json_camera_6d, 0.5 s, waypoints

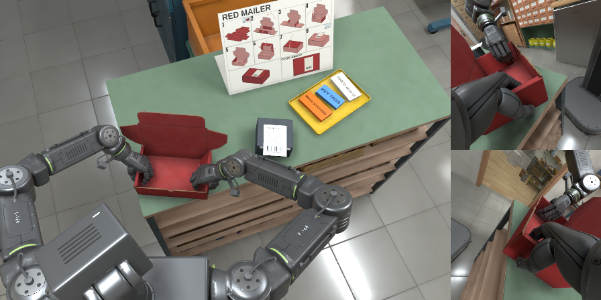R -64 121 1296, -6 47 88, -99 -10 -1, 31, tips 13 24 103, 17 66 105, 3 68 105, -11 66 102, -24 66 92. L -277 102 1307, -7 71 70, -100 -9 0, 9, tips 13 -28 104, 18 -50 105, 3 -50 105, -10 -50 102, -23 -52 92. Base. Camera 1246, 2 -44 -90
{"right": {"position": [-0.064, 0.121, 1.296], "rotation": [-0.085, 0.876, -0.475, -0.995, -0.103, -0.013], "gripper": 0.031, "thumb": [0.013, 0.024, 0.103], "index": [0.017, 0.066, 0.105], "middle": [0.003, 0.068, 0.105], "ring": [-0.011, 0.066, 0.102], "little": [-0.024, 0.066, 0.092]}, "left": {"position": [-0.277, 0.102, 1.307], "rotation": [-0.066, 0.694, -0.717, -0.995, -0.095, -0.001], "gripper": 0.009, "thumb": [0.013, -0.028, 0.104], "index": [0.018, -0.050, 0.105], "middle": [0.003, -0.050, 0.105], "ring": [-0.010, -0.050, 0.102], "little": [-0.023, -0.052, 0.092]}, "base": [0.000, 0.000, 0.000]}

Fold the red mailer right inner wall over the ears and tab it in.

{"right": {"position": [-0.057, 0.121, 1.293], "rotation": [-0.086, 0.877, -0.472, -0.989, -0.134, -0.068], "gripper": 0.007, "thumb": [0.013, 0.035, 0.101], "index": [0.018, 0.054, 0.104], "middle": [0.003, 0.062, 0.104], "ring": [-0.010, 0.061, 0.102], "little": [-0.024, 0.066, 0.092]}, "left": {"position": [-0.278, 0.103, 1.308], "rotation": [-0.063, 0.686, -0.725, -0.996, -0.093, -0.002], "gripper": 0.007, "thumb": [0.012, -0.031, 0.104], "index": [0.018, -0.050, 0.105], "middle": [0.003, -0.050, 0.105], "ring": [-0.010, -0.050, 0.102], "little": [-0.023, -0.052, 0.092]}, "base": [0.000, 0.000, 0.000]}
